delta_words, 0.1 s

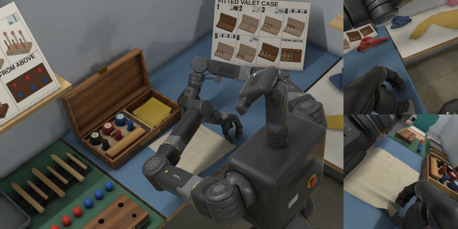R 20 1466 1507, 13 98 -12, -68 0 -73, 22, tips 15 28 124, 24 66 126, 6 66 125, -10 40 66, -21 40 59. L 176 1461 1383, 27 93 -26, -68 0 -73, 23, tips 15 -28 124, 24 -66 126, 6 -65 125, -10 -40 66, -21 -39 60. Base. Camera 1496, -3 69 72, 100 5 0

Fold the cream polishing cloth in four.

R right 9 up 7 away 9 tipaway 0 close 1t500499500i499500500m500500500r500500500l501500499 L right 8 up 10 away 9 tipaway 0t500501500i500500500m500500500r500500500l500500500 B500500500
